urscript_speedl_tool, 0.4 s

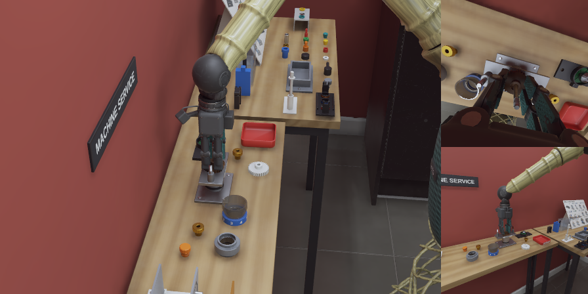R -25 903 1292, 0 100 1, 14 -1 99, 34. Camera 1002, 0 56 83, 100 1 0

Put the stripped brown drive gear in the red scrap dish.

speedl(in_tool([0.000, 0.002, 0.000, 0.00, 0.00, 0.00]), a=5)
rq_move(252)
